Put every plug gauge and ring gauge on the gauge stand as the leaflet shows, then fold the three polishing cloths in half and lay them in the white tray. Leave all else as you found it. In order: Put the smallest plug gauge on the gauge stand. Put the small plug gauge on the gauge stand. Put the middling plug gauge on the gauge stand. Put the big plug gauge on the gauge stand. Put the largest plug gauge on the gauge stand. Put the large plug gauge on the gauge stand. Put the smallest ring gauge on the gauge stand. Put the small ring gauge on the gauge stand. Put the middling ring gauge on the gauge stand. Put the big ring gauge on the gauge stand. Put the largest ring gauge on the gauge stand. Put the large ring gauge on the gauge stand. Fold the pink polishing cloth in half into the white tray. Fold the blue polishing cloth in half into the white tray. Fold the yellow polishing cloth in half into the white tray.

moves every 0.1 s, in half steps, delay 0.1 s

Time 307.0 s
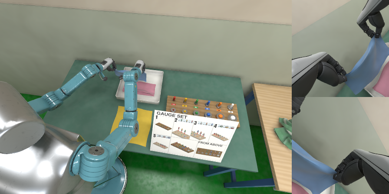C559 R499703426525590536525458587000t516532624i521546624m505546625e481700321 L449706435525591534457542420000t515464625i522450625m505451624e369695364

B501489493
hold
hold
hold
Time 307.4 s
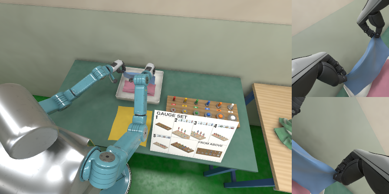C559 R506703423526590535526458587000t516532624i521546624m505546625e485700319 L456706433526591534456542421000t515464625i522450625m505451624e372695364

hold
hold
hold
hold
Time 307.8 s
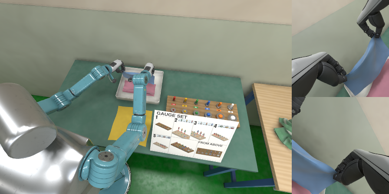C559 R506703423526590535526458587000t516532624i521546624m505546625e485700319 L456706433526591534456542421000t515464625i522450625m505451624e372695364

hold
hold
hold
hold
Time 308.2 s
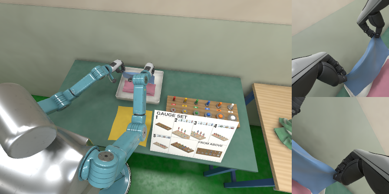C559 R506703423526590535526458587000t516532624i521546624m505546625e485700319 L456706433526591534456542421000t515464625i522450625m505451624e372695364

hold
hold
hold
hold
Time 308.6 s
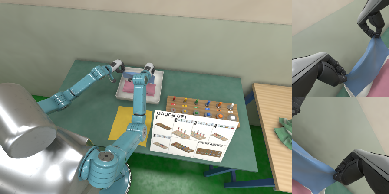C559 R506703423526590535526458587000t516532624i521546624m505546625e485700319 L456706433526591534456542421000t515464625i522450625m505451624e372695364

hold
hold
hold
hold
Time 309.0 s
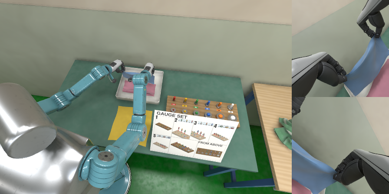C559 R506703423526590535526458587000t516532624i521546624m505546625e485700319 L456706433526591534456542421000t515464625i522450625m505451624e372695364

hold
hold
R501506510 L501506507
R505512520e510488507 L504514516
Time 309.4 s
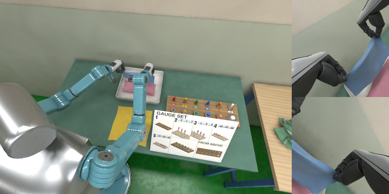C559 R506703424526590535526458587000t516532624i521546624m505546625e484700320 L456706433526591534456542421000t515464625i522450625m505451624e372695364

R506516524e519482509 L506516519
R509516524e524480508 L506516519e503486509
R506514524e519478509 L506514519e500484511
R506516524e518476511 L504516519e501484510
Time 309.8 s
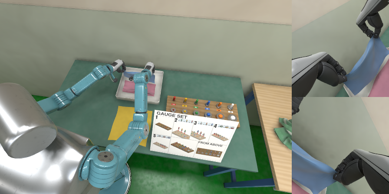C559 R507706429526590535526458587000t516532624i521546624m505546625e489695322 L458709437526591534456542421000t515464625i522450625m505451624e373692365

R506516524e514478512 L504516519e504488507
R508514523e507480513 L505514520e508488506
R508516523 L506516519e510486505
R506516524 L506516519e508484506
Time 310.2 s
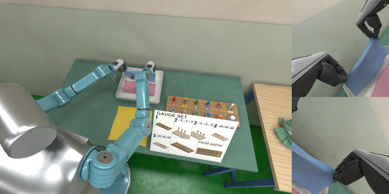C559 R509709434526590535526458587000t516532624i521546624m505546625e490691325 L459713441526591534456542421000t515464625i522450625m505451624e375689367

R506516524 L505516517e510482507
R506516524 L506516519e511482506
R506514524 L506516519e514480506
R505516523 L506518519e515480505
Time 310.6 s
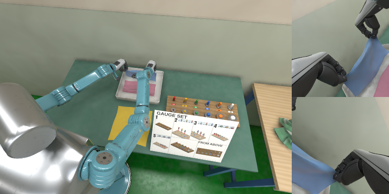C559 R510713439526590535526458587000t516532624i521546624m505546625e488686329 L460716445526591534456542421000t515464625i522450625m505451624e377685368

R505514520 L506514519e517478503
R505516514 L505516517e518478502
R501514501 L504516513e517482501
R498510489 L501514507e510488499
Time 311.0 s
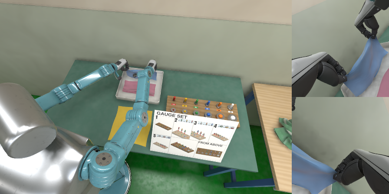C559 R511716443526590535526458587000t516532624i521546624m505546625e486683332 L461720449526591534456542421000t515464625i522450625m505451624e381681369

R499510482 L499512496e497500500
R498508480 L499508487e486510502
R496510481 L498508486e483514502
R498512483 L496510484e483514502
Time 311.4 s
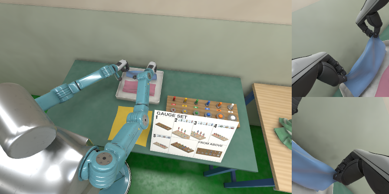C559 R511718439526590535526458587000t516532624i521546624m505546625e487689328 L461722448526591534456542421000t515464625i522450625m505451624e379682369

R498512483 L496508484e483510502
R498512483 L498508486e486510502
R498514483 L498510486e487510501
R498514486 L499512484e490512498
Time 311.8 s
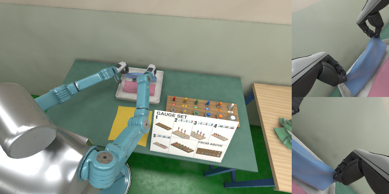C559 R510721435526590535526458587000t516532624i521546624m505546625e488693324 L460724445526591534456542421000t515464625i522450625m505451624e376684369

R498512486 L498512486e492512497
R496512484 L496510487e492512497
R496514484 L498510489e492512497
R499514484 L499512487e492512497
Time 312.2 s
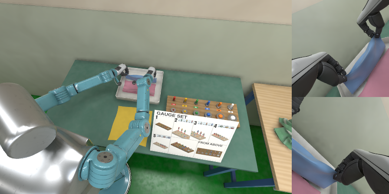C559 R509723432526590535526458587000t516532624i521546624m505546625e489696321 L460726442526591534456542421000t515464625i522450625m505451624e374687368

R499514484 L498512486
R496512484 L498510486
R496514484 L498512486
R498512486 L498512489
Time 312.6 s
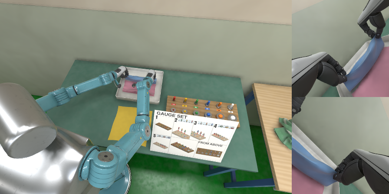C559 R509726429526590535526458587000t516532624i521546624m505546625e489699318 L460728439526591534456542421000t515464625i522450625m505451624e373689368

R498514486 L498510489
R498514486 L498512486
R499516484 L498512486
R498514486 L499512487
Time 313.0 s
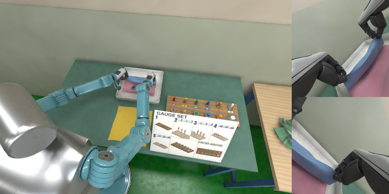C559 R508729426526590535526458587000t516532624i521546624m505546625e490702314 L459731436526591534456542421000t515464625i522450625m505451624e371692366

R498514486 L499512487
R498514486 L499512487
R498514486 L498512489
R496516484 L498512489
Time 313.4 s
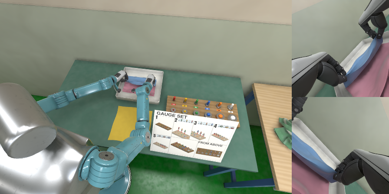C559 R508732423526590535526458587000t516532624i521546624m505546625e490705311 L459734433526591534456542421000t515464625i522450625m505451624e370694365

R498514486 L498514489
R498514486e492514486 L499512487
R498514486 L499512487
R496514484 L496512487
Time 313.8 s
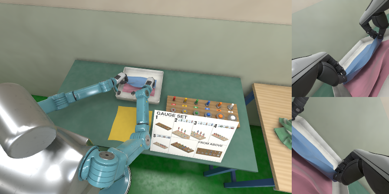C559 R507735419526590535526458587000t516532624i521546624m505546625e488707308 L458736431526591534456542421000t515464625i522450625m505451624e369696364

R499512484 L496512487
R499512484 L499512487
R498512486 L499512487
R496514484 L498512486
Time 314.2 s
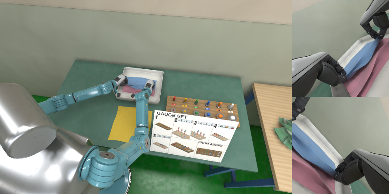C559 R507738416526590535526458587000t516532624i521546624m505546625e488710305 L458739428526591534456542421000t515464625i522450625m505451624e368699362

R496512484 L496510487
R499510487 L498508489
R500506492
L500504497
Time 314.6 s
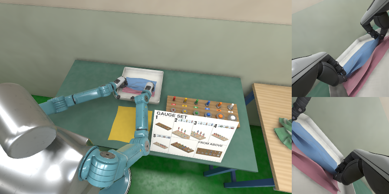C559 R506741413526590535526458587000t516532624i521547624m505546625e488711302 L457741425526591534456542421000t515464625i522450625m505451624e367700361

R500500500
hold
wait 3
R500498500t500506498i500500499m499503500 L500498500t500493497i499502499m500497500
Rt500500499i501513502m499513501 Lt500502499i499492501m499489501
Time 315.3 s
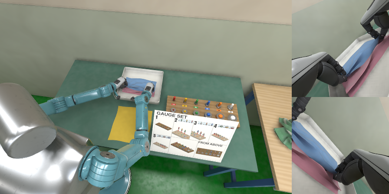C559 R506741413526590535526458587000t516532624i521547624m505546625e488711302 L457741425526591534456542421000t515464625i522450625m505451624e367700361

R500498500t499495500i500518501m499522502 L500498500t500508500i500484501m500486501
R500498500i500519501m500516501 L500496500t500510501i500482501m500487501
R500496500i500510500m500509499 Li500490499
L500498500t500503500
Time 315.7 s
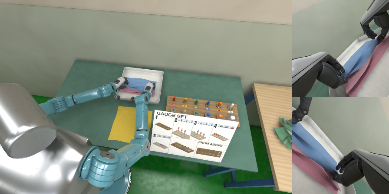C559 R506740413526590535526458587021t515529624i521565626m504565626e488711302 L457740425526591534456542421021t515471625i521434626m504436625e367700361

R499496499 L500496500i500501499
R500494497 L500492497
R500490497 L500490497
R500488497 L500488497
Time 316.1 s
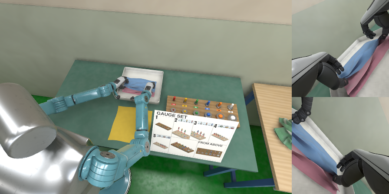C559 R506739413526590535526458587024t515528624i521567626m504566625e489711302 L457739425526591534456542421023t515472624i521434625m504434625e366700361

R499486496t500497500i500502500m500503500 L499486499t500503500i500497500m500497500
R499486496t500494500i500505500m500506500 L497486497t500506500i500494500m500494500
R497486497 L497486497
R496480498 L494480497e490494510
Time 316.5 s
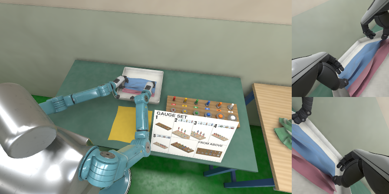C559 R506736412526590535526458587031t515524624i521570626m504570625e489711301 L457736424526591534456542421031t515476624i521430625m504430625e365700362

R492474497 L490474498e485492511
R487468498 L489470497e485494511
R487470498 L487468498e485494511
R489472500 L490470498e487494509
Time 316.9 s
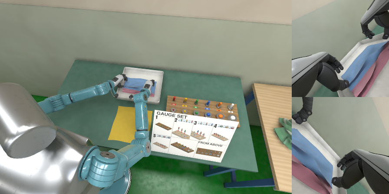C559 R504730411526590535526458587035t515522624i521571626m504572625e490711302 L455731424526591534456542421035t515478624i521428625m504428626e362699364

R490476498 L492476500e490494507
R493486498 L493488498e493498504
hold
R500500500 L500500500
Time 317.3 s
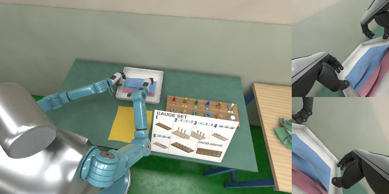C559 R502726411526590535526458587035t515522624i521571626m504572625e490710302 L453727423526591534456542421035t515478624i521428625m504428626e360698365

hold
hold
hold
B496500500
B483500499
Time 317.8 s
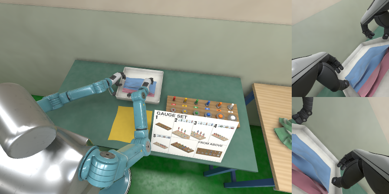C559 R502726411526590535526458587035t515522624i521571626m504572625e489710302 L453727423526591534456542421035t515478624i521428625m504428626e360698365

L500498497 B468500498
B459500498
B459500498
B468500499
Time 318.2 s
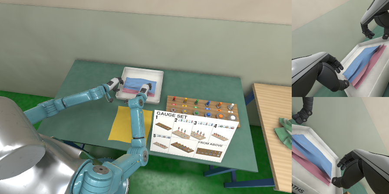C559 R498726394527590535527458587035t515522624i521571626m504572625e484710286 L449726407526590534455542421035t515478624i521428625m504428626e355698350

B484500500
hold
R503504506
hold
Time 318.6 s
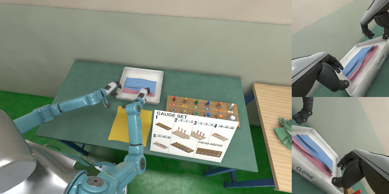C559 R497726391526590535527458587035t515522624i521571626m504572625e483710282 L448727404526591533455542421035t515478624i521428625m504428626e354698346

hold
hold
hold
R498502486496500501500t501499500i500502500m500501500 L499502484497500503500t500502500i500499500m500499500
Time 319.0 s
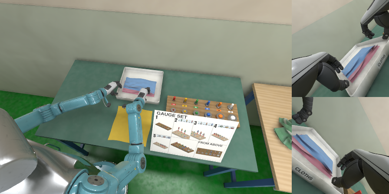C559 R497726391527590535527458587035t515522624i521571626m504572625e483710282 L448726404526591534455542421035t515478624i521428625m504428626e354698346

R494502470494500503500t501493500i500507500m500507500 L497502467494500503500t500507500i500493500m500493500
R493502460493500504500t500489500i500511500m500511500 L494502456493500504500t500511500i500489500m500489500
R493504457490500504500t500490500 L494502453491500505500
R491504456489500505500 L496504452490498507500t500506500
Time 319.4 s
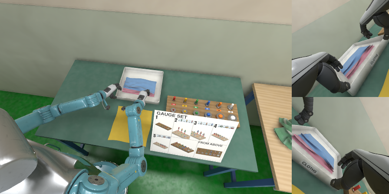C559 R495727383524592530528464589053t515513624i521581626m504582625e484712278 L446727395523593529454537419054t515487624i521418625m504419626e353700345

R493504455489500505500i500502500 L496504452490498507500
R493504455490502504500 L496504449491500505500
R491504456490502504500 L496504449491500505500e497506494
R491504456489500505500 L496504452491500505500
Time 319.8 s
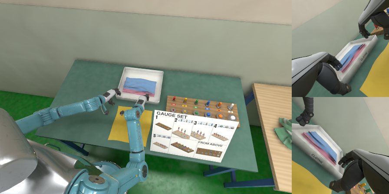C559 R493728373521595523530471591058t515510624i521583626m504583625e486714272 L445728384519595523454529416057t515490624i521417625m504417626e353702342

R494506456489500505500 L496502452491500505500
R494506456490500504500 L497504450490500507500
R494506456489500503500 L496504452490500507500
R495506460490500504500 L497506453491500505500
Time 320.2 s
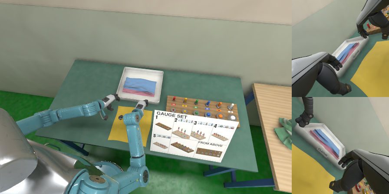C559 R492729364519597515530479593058t515510624i521583626m504583625e487714267 L444729374515598516453522415058t515490624i521417625m504417626e353704340

R497508465491500505500 L498508455491498505500
R500510467493500507500 L501510460491498505500
R501510469493500507500 L502510465491498505500
R504510472493500507500 L502510468494498505500
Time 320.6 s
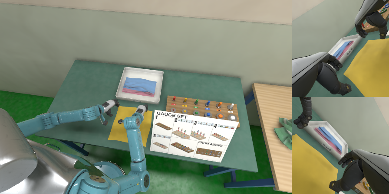C559 R491731356514598510531486594058t515510624i521583626m504583625e488715262 L444731365511599510453515413058t515490624i521417625m504417626e356706337

R504512472493500507500 L504512469494498505500
R504512472494500505500 L505514470494500505500e514500495
R505512470494500505500 L505514470493500507500
R505514470493498507500 L505512470493498507500
